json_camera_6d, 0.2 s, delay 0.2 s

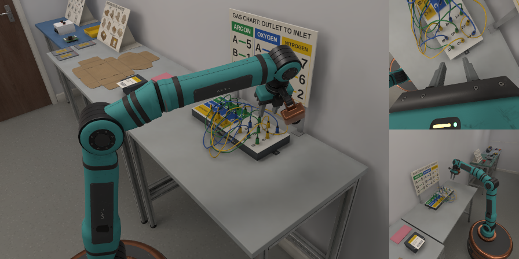R 253 -63 1128, -1 57 82, 96 -21 16, 40. Base. Camera 1717, -8 -81 -57
{"arm": {"position": [0.253, -0.063, 1.128], "rotation": [-0.267, -0.791, 0.551, 0.964, -0.212, 0.163], "gripper": 0.040}, "base": [0.000, 0.000, 0.000]}

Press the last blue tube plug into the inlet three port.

{"arm": {"position": [0.252, -0.063, 1.127], "rotation": [-0.271, -0.785, 0.557, 0.962, -0.216, 0.165], "gripper": 0.040}, "base": [0.000, 0.000, 0.000]}
